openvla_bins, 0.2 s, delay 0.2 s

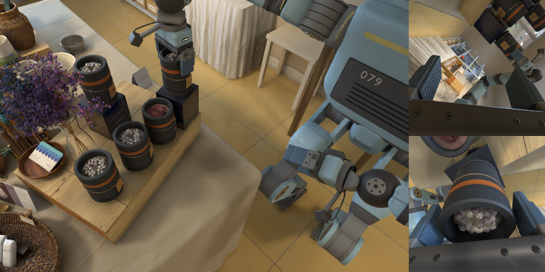R -81 -210 735, -2 63 78, -67 -59 46, 94. L 229 59 647, -70 -26 67, -57 -36 -74, 94. Camera 1515, 2 -63 -78

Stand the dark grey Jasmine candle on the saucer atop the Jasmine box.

136 116 113 128 128 128 254 128 128 128 128 128 128 255
